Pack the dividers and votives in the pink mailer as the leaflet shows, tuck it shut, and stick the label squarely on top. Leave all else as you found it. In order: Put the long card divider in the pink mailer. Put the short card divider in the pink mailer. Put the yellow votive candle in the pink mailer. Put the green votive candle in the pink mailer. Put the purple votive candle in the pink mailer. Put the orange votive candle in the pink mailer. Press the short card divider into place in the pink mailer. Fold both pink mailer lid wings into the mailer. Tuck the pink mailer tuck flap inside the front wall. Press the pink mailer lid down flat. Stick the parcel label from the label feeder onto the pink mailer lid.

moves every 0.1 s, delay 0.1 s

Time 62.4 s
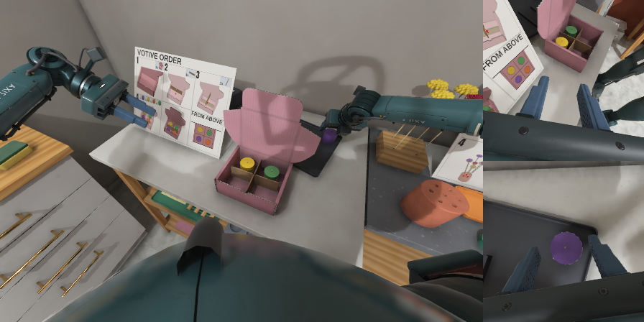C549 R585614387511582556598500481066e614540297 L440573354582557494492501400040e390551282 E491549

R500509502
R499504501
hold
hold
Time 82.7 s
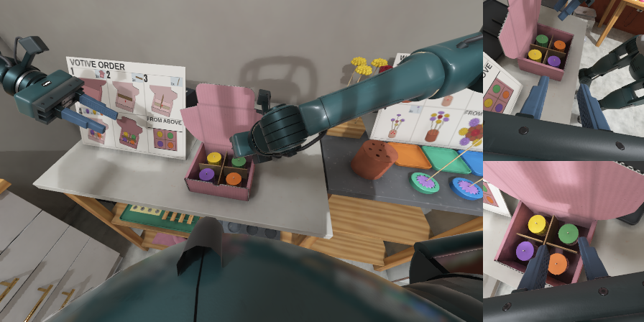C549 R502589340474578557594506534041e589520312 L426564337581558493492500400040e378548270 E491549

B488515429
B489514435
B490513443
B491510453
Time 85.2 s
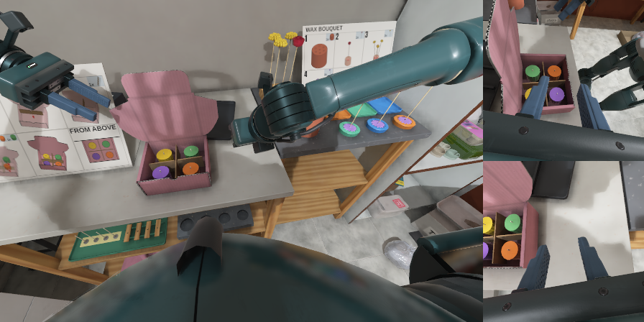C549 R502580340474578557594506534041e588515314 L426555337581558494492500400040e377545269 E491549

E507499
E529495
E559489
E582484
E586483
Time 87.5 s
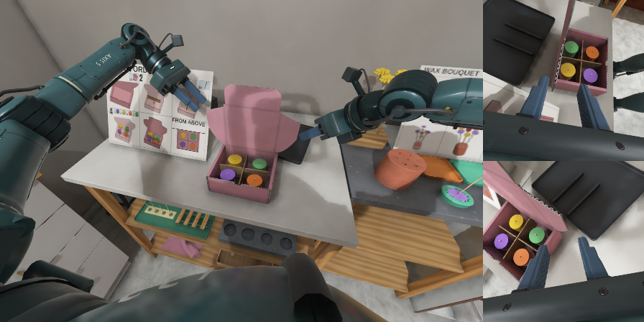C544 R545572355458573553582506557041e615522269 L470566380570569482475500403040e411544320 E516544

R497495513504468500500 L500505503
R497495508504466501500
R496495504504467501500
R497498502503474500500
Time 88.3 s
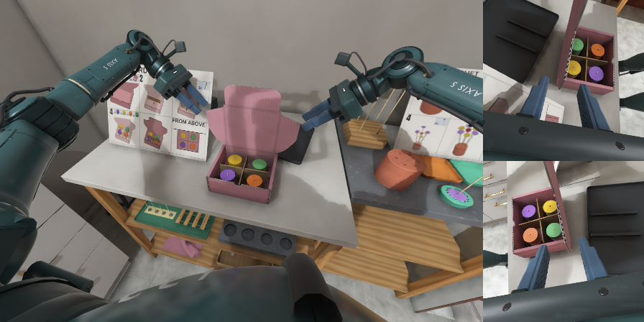C544 R543569361430569519526500597041e607537280 L470568381570570482475500403040e412545320 E516544

R500500500500500500500
hold
R503501497500500500476
R511503490
R510506478
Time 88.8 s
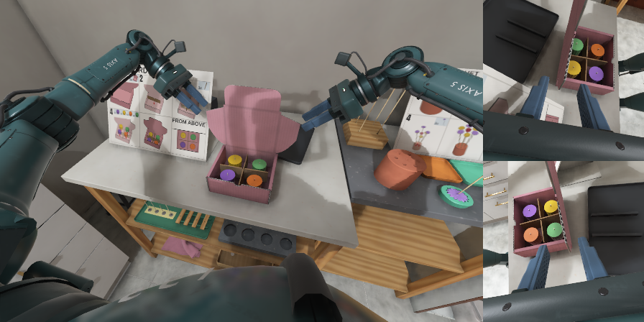C544 R545570359430569519526500597027e609537278 L470568381570570482475500403040e412545320 E516544

R491512462
R472517454499502500500
R466517459499507499500
R468516473498514499500e507487491
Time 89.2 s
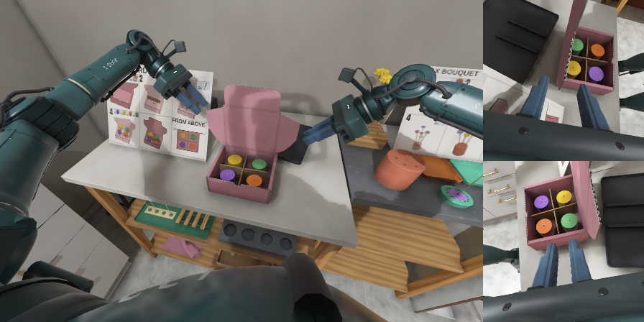C544 R538575344431570520529500596017e617538269 L470568381570570482475500403040e412545320 E516544

R472513489498520499500e498477501
R475511500497524498500e489469510
R478509506497525498500
R480508508497525499500e478478519
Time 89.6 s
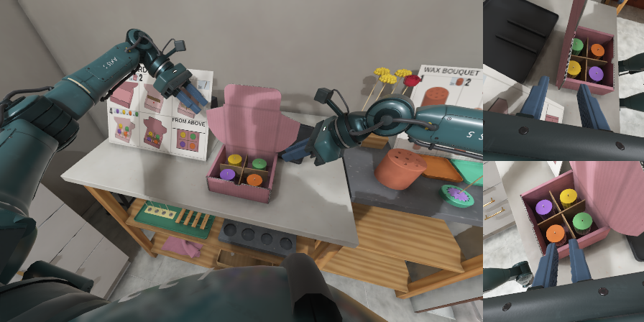C544 R526580340442573538556502583017e613526273 L470568381570570482475500403040e412545320 E516544

R481508508497526499500e478497521
R479509511496530498500e472509527
R476510513496535498500
R474510513497537498500
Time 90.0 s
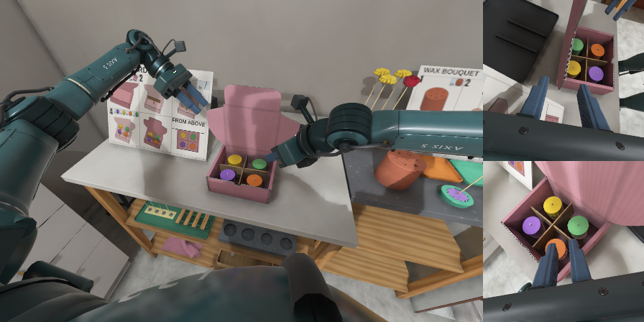C544 R517585344464577553585504553017e600527284 L470568381569570482475500403040e412545320 E516544

R475510512497537498500
R476511510497537498500e437503527
R476510508497535498500
R481507505497527498500
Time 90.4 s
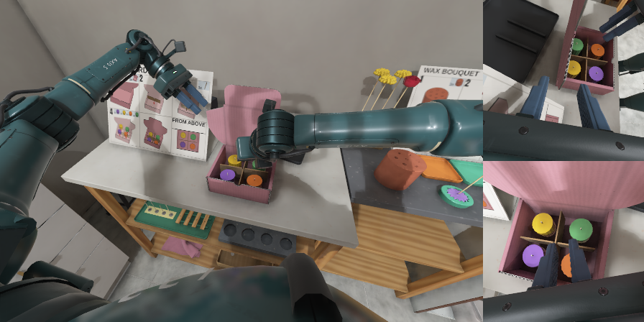C544 R506589348498580559600502501017e574529296 L470568381569570482475500403040e412545320 E516544

R487505503498518499500
R494502502499509500500
R498501500500503500500
hold
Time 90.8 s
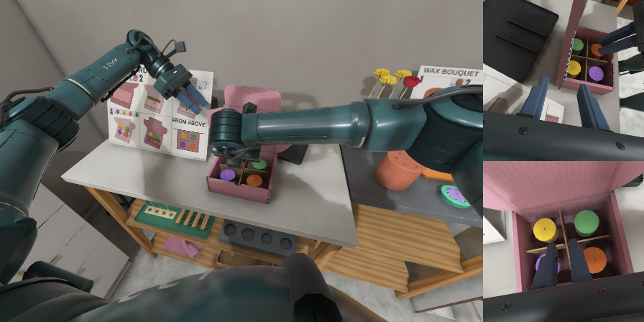C544 R501591350513582556597500478017e564531298 L470568381570570482475500403040e412545320 E516544

R501500500
hold
hold
R500500501
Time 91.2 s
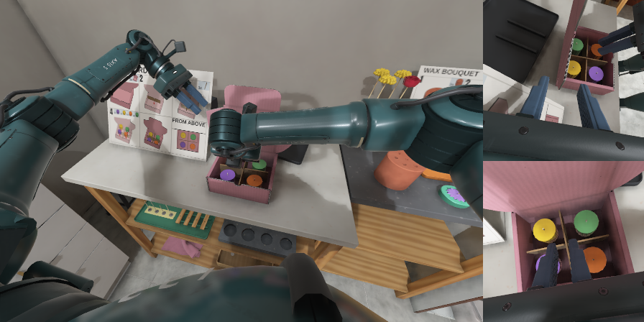C544 R501591349513582556597500477017e564531298 L470568381570570482475500403040e412545320 E516544

hold
hold
hold
R500506500
R500512500
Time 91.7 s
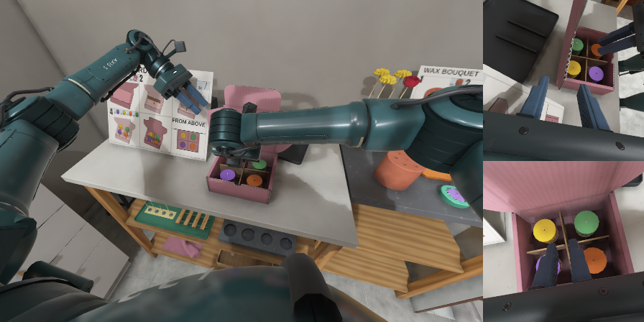C544 R501591350513582556597500478017e564531298 L470568381570570482475500403040e412545320 E516544

R499521501
R499527501
R499527500
R499522499
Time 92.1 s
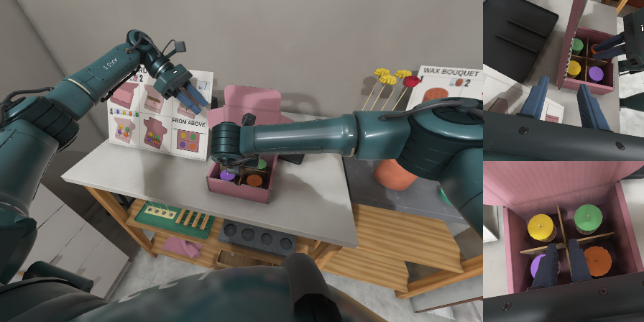C544 R501601350513582556597500477017e563537298 L470568381570570482475500403040e412545320 E516544

R500516500
R501510500
hold
hold
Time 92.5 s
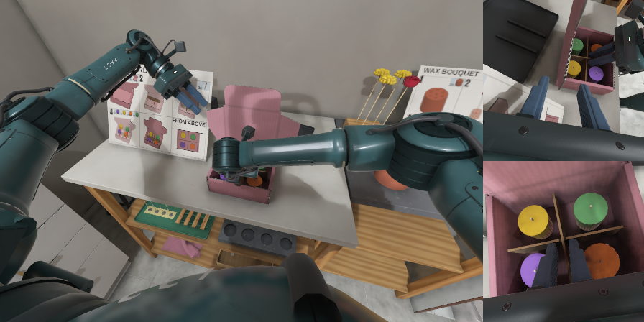C544 R501607350513582556597500478017e562540298 L470568381570570482475500403040e412545320 E516544

R500500500500500500484
hold
hold
hold
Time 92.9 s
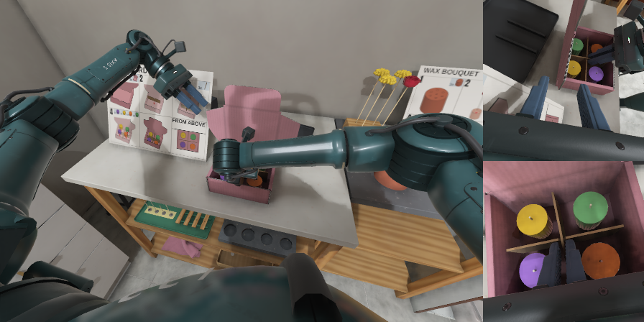C544 R501607350513582556597500477003e562540298 L470568381570570482475500403040e412545320 E516544

hold
R500500500500501500500
R500500499500502500500
R501500499500502500500
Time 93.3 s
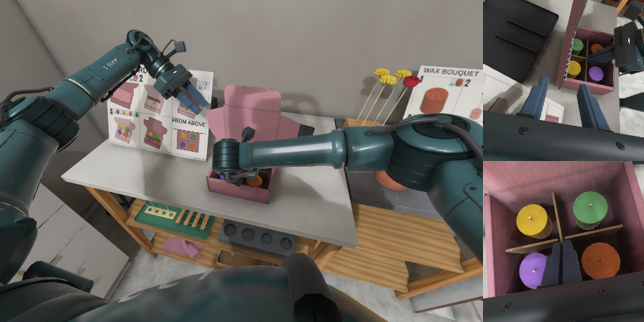C544 R501607350514582556597500476002e562540298 L470568381570570482475500403040e412545320 E516544

R501500499500502500500
hold
hold
hold
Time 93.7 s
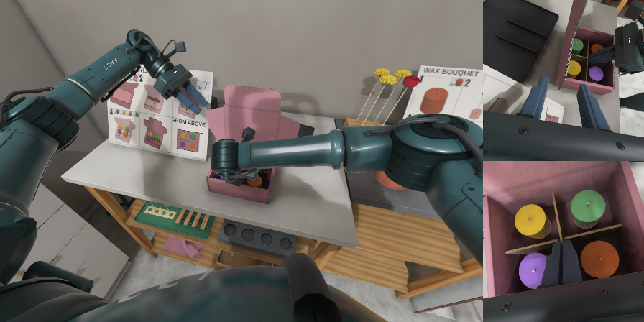C544 R501607349515582555597500474002e562540298 L470568381570570482475500403040e412545320 E516544

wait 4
R500500500500500500512
hold
hold
hold
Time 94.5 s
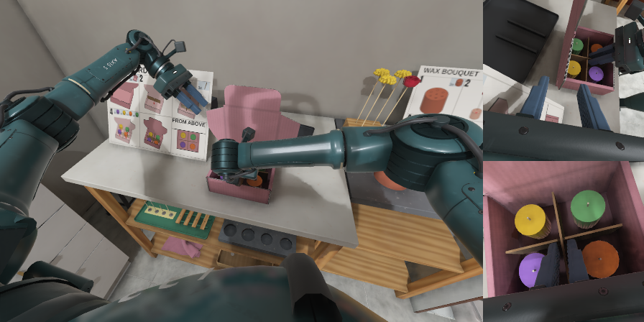C544 R501607349515582555597500474014e562540298 L470568381570570482475500403040e412545320 E516544

R500496500
R500488500
R503478499
R509468497
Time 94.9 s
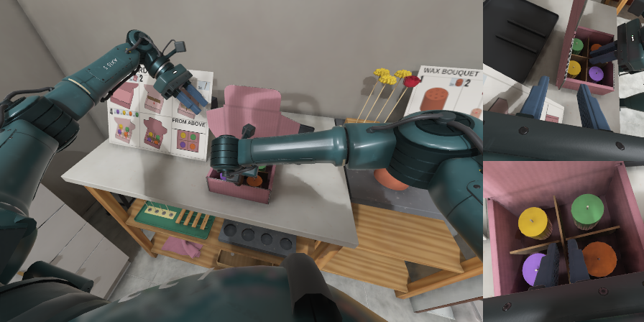C544 R502602349515582556597500474014e563537298 L470568381570570482475500403040e412545320 E516544

R523464494500500500526e524475496
R541468489e541475491
R554471485e554478484
R559473483e557481478
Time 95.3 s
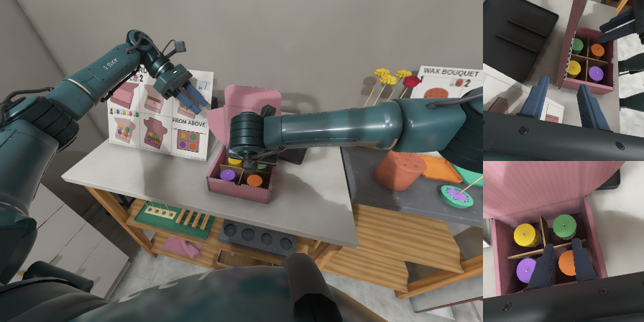C544 R517588345514582556597500475033e580527294 L470568381570569482475500403040e412545320 E516544

R556476486500497500500e555485473
R548479492500492500500e551489470
R536484500501484500500e546495469
R521487509502476501500e540500470
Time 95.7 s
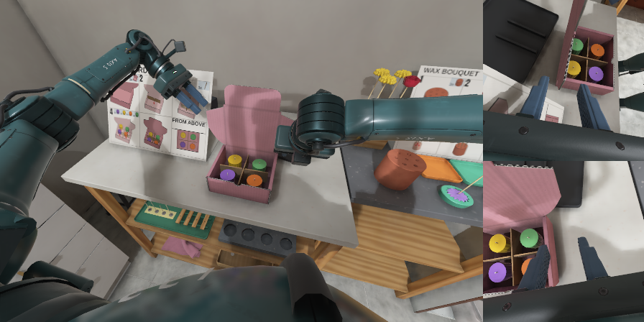C544 R539578342503581559600501492040e603522281 L470568381570570482475500403040e412545320 E516544

R510490515503469502500e531506474
R504492519504465502500e526509477
R502493519504465502500
R502494517504467502500
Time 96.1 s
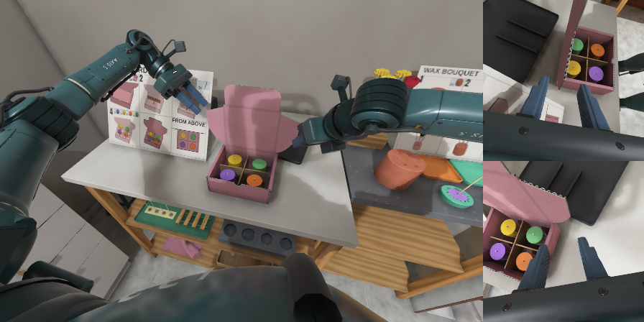C544 R541574349475578558593504536040e614525272 L470568381570570482475500403040e412545320 E516544

R501494515504468502500
R502494514503469502500
R502493514504469502500e497525507
R502494515504467502500e490531514
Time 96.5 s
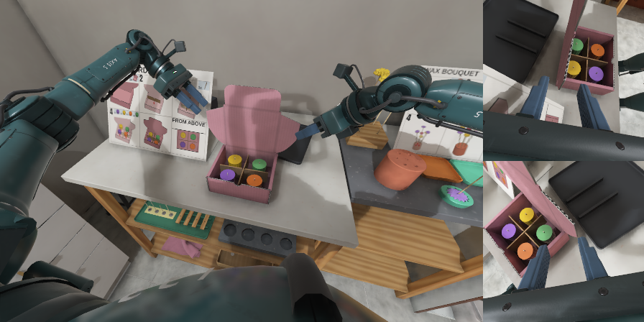C544 R542571355448573544567504574040e615533271 L470568381570570482475500403040e412545320 E516544

R503495515504465501500
R502494512504469502500
R501495508503478502500 L500500500
R501498504502488501500
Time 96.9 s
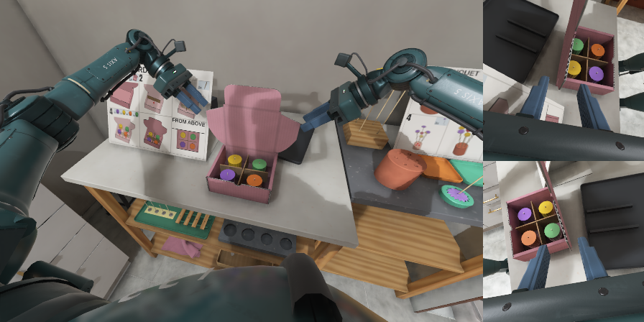C544 R543569360431570521530501595040e607540280 L470568381570570482475500403040e412545320 E516544

hold
hold
R498502501499500495500 L503503499
R496504501498500490500 L507506498
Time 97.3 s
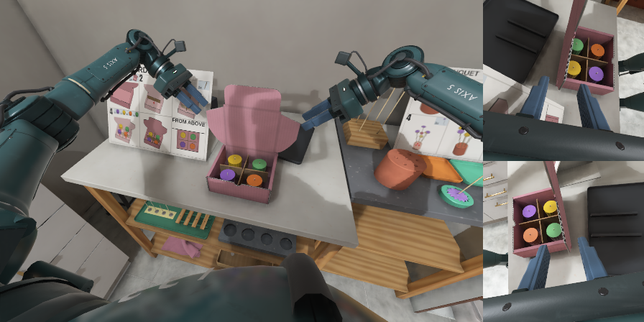C544 R542570361434573518526500597040e605540281 L471569381570570482475500403040e412545320 E516544

R491507502496500483500 L513512496
R489511503494500477500 L518515494
R488511504493500473500 L516514495
R489510504493500473500 L510510497
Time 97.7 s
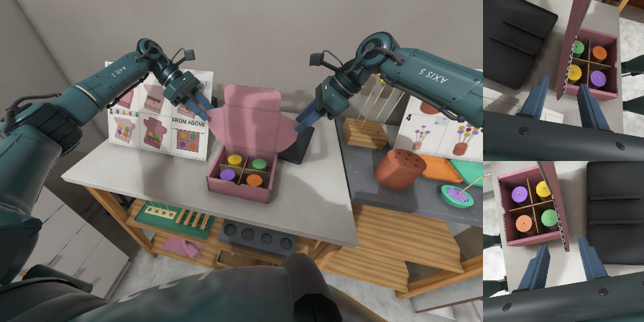C544 R538573362457590511525500597040e594531289 L477574379569570482475500403040e412548320 E516544

R491507503495500478500 L505505498
R494505502497500485460 L502501499500500500460
R498503501498500492500
hold
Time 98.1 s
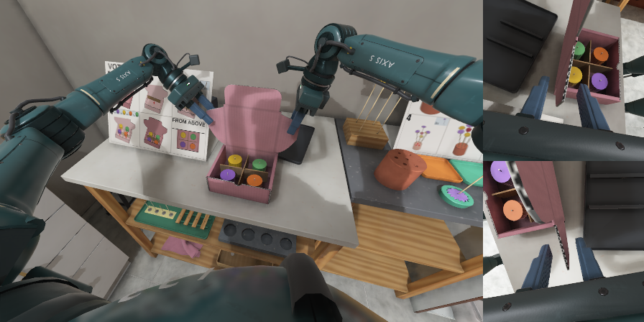C544 R535576363480598505525500597025e581526294 L479575379569570482475500403030e412549320 E516544

hold
hold
hold
hold
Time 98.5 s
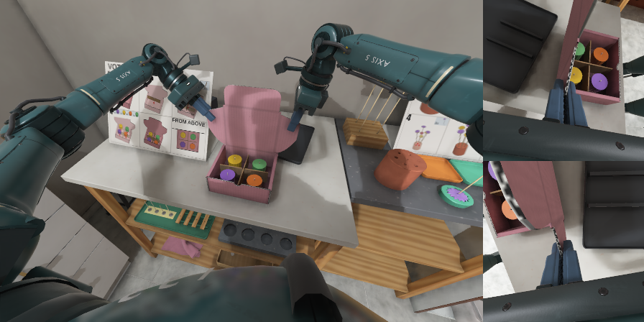C544 R535576363480598505525500597002e581526294 L479575379570570482475500403002e412549320 E516544

hold
R499500499500501500500 L499500499499499500500
R498500498501507501500 L499500498499494500500
R498500496501514500500 L499501496499487500500
R497500494501522500500 L499501493499479500500
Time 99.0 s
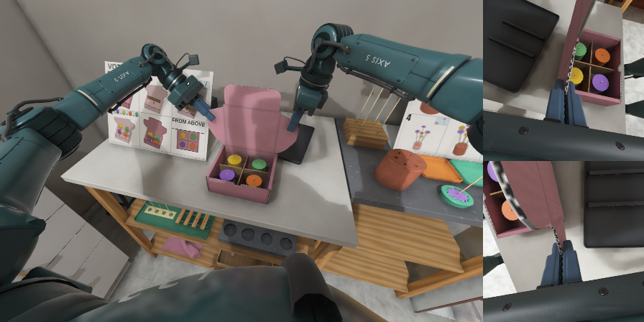C544 R535576362481598506532500595002e582526293 L479575378571570487481501402002e407550317 E516544

R496500493501528501500 L500501491499475500500
R495500493501530501500 L501501490499473501500
R494500494501531501500 L502502491498472501500
R493500495501531501500 L503502491498472501500
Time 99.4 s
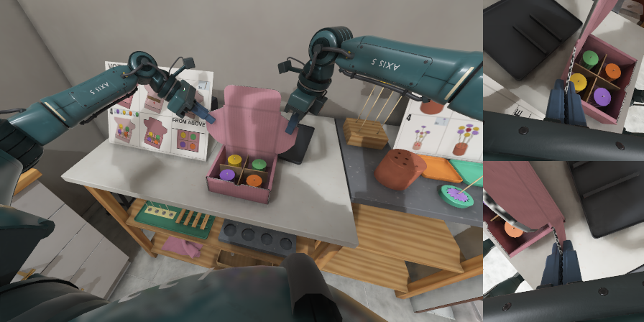C544 R533576359485598514567500574002e586523291 L479575375571569515520501402002e393549307 E516544

R493500496501531500500 L503502491498472501500
R493500497500531500500 L504502492498473501500
R492500497500531500500e490488501 L505503493498473502500
R492500498500531500500 L506503493497473502500
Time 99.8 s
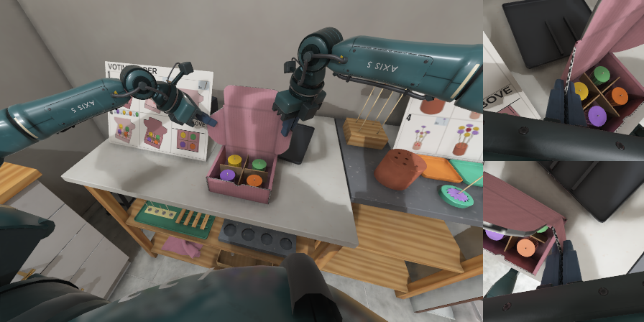C544 R530576357493598519595500531002e584519291 L480575371557568546562501422002e389546302 E516544

R492500499501531500500 L506503494498472502500
R492500501501531500500 L507503495498472502500
R492500502501530500500 L507503496498473501500
R494500502501525499500 L506503498498478501500e523502520
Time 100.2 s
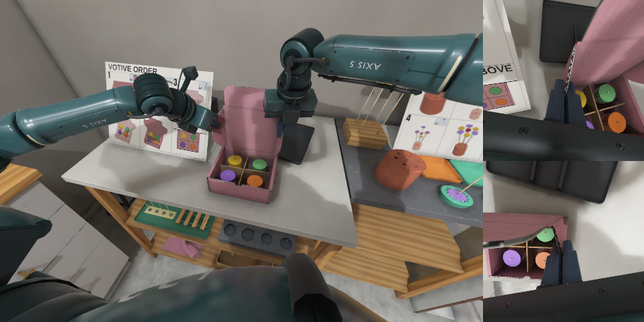C544 R526576357501598520600501491002e577516292 L483575369537568563586500450002e394548308 E516544

R496500502501518499500 L504502499498484501500e519500516
R498500501500510499500 L502502500498491501500e513500510
L501502501498496501500
R500500500
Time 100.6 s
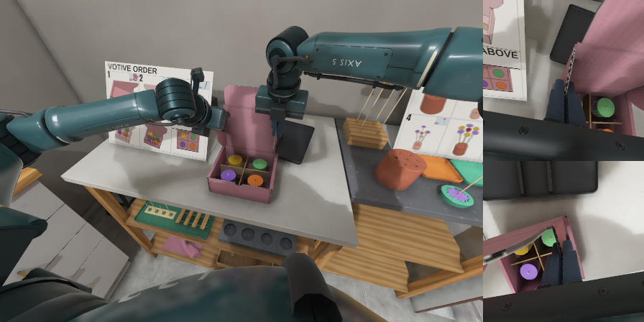C544 R524576357506598519595500469002e574516293 L485574368524568569595500468002e399548312 E516544

R500500500501500499500 L499502501
hold
hold
L499502501498500501510
hold
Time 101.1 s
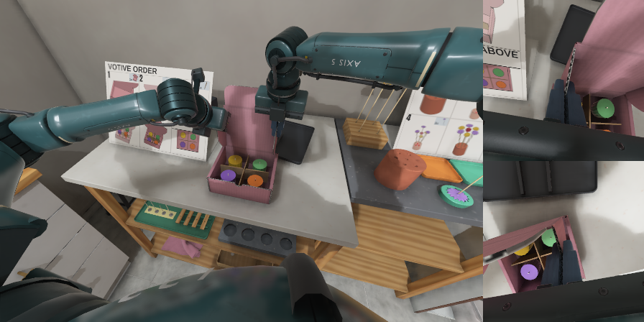C544 R524576357506598519595500469002e574516293 L485574368524568569595500468002e399548312 E516544

hold
hold
L502499500500500500524
L506498498500503500500
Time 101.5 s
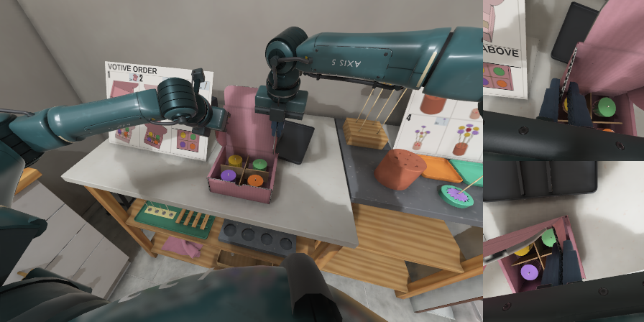C544 R524576357506598520595500469002e574515293 L484575368523569568595500468017e400548312 E516544

L510498495500508500500
L510498494500513500500
L507499494500516500500
R499500498502500499500 L503500494500516500500
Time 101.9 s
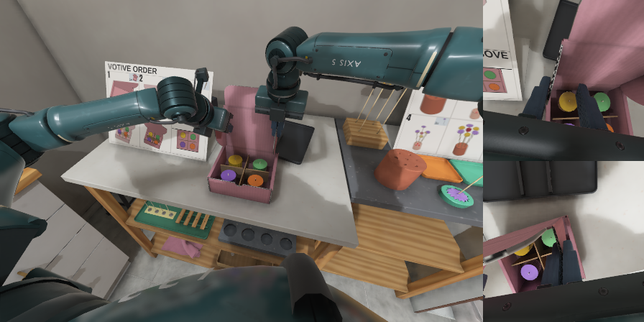C544 R525576357506598520595500469002e574515293 L488574367532569564589500455037e398548311 E516544

R499502496505500498500 L501501492500516499500
R497504492510500497500 L499503487499518499500
R496506488515500496500 L497506483499521500500
R495509484520500494500 L495509479500521500500
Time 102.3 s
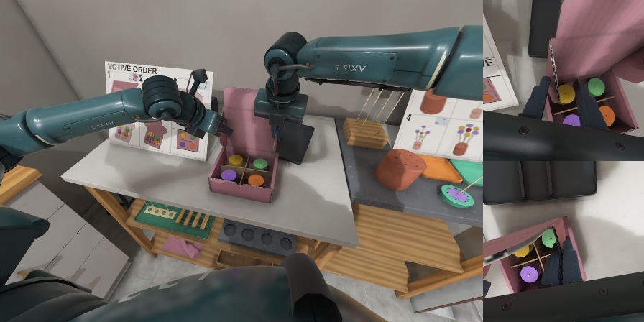C544 R524577355509595531595501468002e577512291 L487575363547570554575500434037e391547304 E516544

R495512481523500493500 L494512477500519499500
R495515481524499493500 L494515478499514499500
R495517482524499493500e481492502 L494517480499509500500
R495519484525500493500 L495519482500507500500
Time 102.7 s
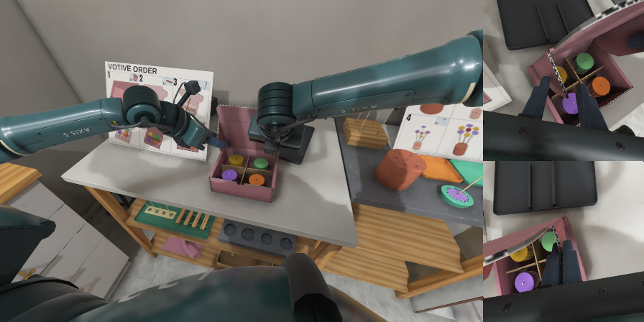C544 R522583347517577561595503469002e575507290 L485581354559569541557500418037e384546297 E516544

R495519487524500493500 L495520483500506500500
R495517490520499495500 L496518487499505500500
R496513493515499496500 L498514491499504500500
R497507496509500498500 L499509496
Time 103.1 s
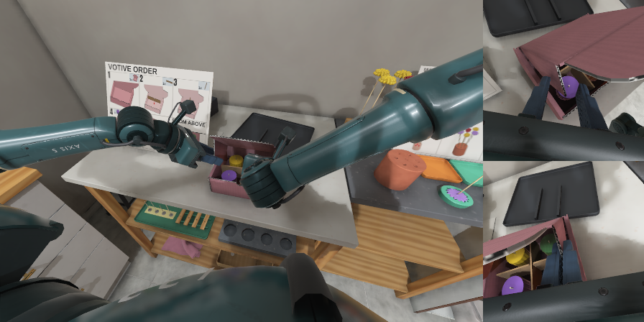C544 R521590342523552583595505471002e564513294 L483589348562569536550500414037e382547293 E516544

R498502499
L500501500
hold
hold
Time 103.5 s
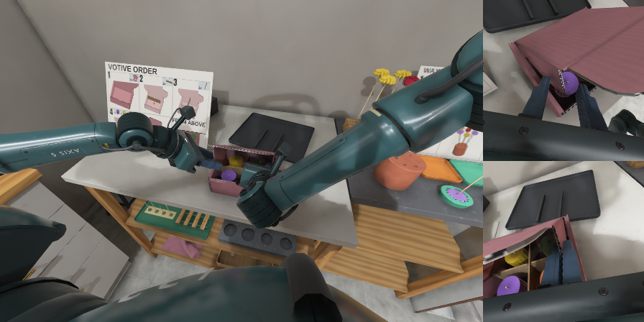C544 R521592341524547585595505470002e562514294 L482590347563569536549500413037e381547292 E516544

L496500499
L490498499
L480496498
L472494497498500499504
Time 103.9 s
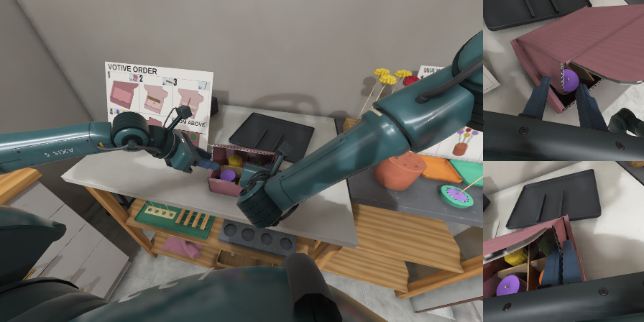C544 R521592341523548585595505471002e563514294 L478589346562570535549500413036e379545288 E516544

L473494497492498497500
L479493497485497496500
L489492497476495493500
L498492497468493490500
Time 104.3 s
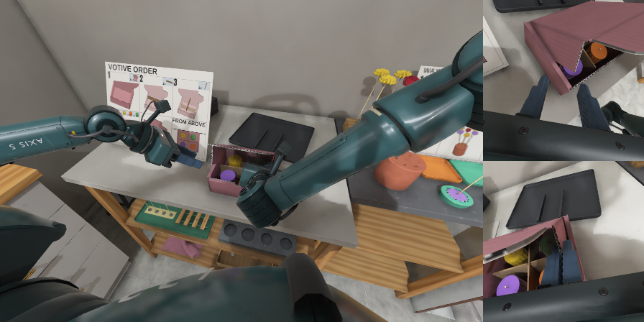C544 R520592341523548585595505471002e563514294 L469586345566571523553478418040e376542283 E516544

L503492497463493488500
L504490497461492488500
L504489497461492488500
L504489497461492488500e509505515
